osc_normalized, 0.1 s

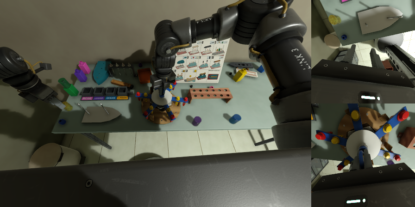R 496 -64 966, -1 0 -100, 32 -95 0, 7. L 409 400 1033, 0 0 -100, -48 -87 0, 44. Base. Camera 120 -5 1446, 54 -4 -84, -7 -100 0

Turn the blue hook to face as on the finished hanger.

[0.001, 0.003, 0.001, -0.003, -0.011, -0.214, 1.00, 0.000, 0.000, 0.000, 0.000, 0.000, 0.000, 0.20, 0.000, 0.000, 0.000]
